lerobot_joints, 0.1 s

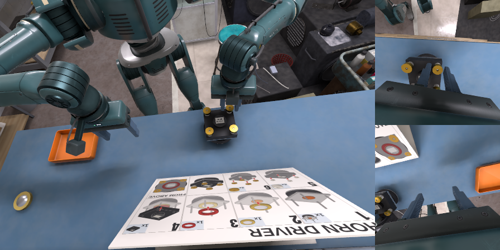R joints 104 47 -92 108 -78 95 -99, 428 -190 164, -1 0 -100, -34 -94 1, 72. L joints 84 36 -81 102 87 -97 -146, 455 132 92, 0 0 -100, 52 86 0, 31. Torso joints 374. Base. Camera 705 -56 587, -45 8 -89, 41 90 -13
{"right_j1.pos": 103.6, "right_j2.pos": 47.0, "right_j3.pos": -91.7, "right_j4.pos": 107.9, "right_j5.pos": -78.1, "right_j6.pos": 95.5, "right_j7.pos": -98.8, "right_grip.pos": 65, "left_j1.pos": 84.2, "left_j2.pos": 35.7, "left_j3.pos": -80.8, "left_j4.pos": 101.6, "left_j5.pos": 86.5, "left_j6.pos": -96.7, "left_j7.pos": -145.8, "left_grip.pos": 28, "t1.pos": 374.3, "forward.pos": 0.0, "left.pos": 0.0, "turn_left.pos": 0.0}

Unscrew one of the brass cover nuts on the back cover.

{"right_j1.pos": 103.6, "right_j2.pos": 47.0, "right_j3.pos": -91.7, "right_j4.pos": 107.9, "right_j5.pos": -78.1, "right_j6.pos": 95.5, "right_j7.pos": -98.8, "right_grip.pos": 65, "left_j1.pos": 84.1, "left_j2.pos": 35.7, "left_j3.pos": -80.6, "left_j4.pos": 101.4, "left_j5.pos": 86.5, "left_j6.pos": -96.7, "left_j7.pos": -156.6, "left_grip.pos": 14, "t1.pos": 374.2, "forward.pos": -0.1, "left.pos": 0.0, "turn_left.pos": 0.0}
